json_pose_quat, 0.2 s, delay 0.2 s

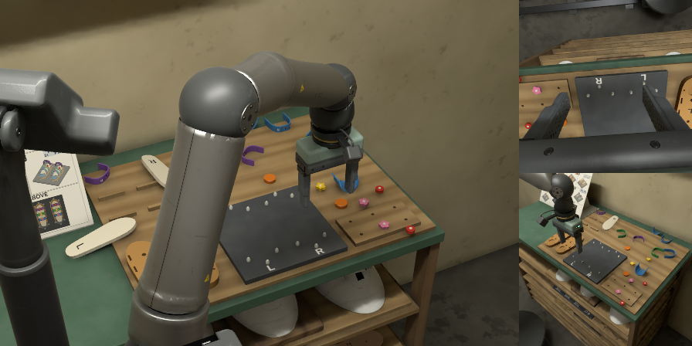R 300 -410 225, 0 0 -100, -1 100 0, 82. Base. Camera -689 180 1141, 72 -33 -61, -42 -91 -1
{"arm": {"position": [0.300, -0.410, 0.225], "rotation": [0.001, 0.003, -1.000, 0.002], "gripper": 0.082}, "base": [0.000, 0.000, 0.000]}

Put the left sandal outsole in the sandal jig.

{"arm": {"position": [0.368, -0.329, 0.177], "rotation": [0.000, 0.004, -1.000, 0.001]}}
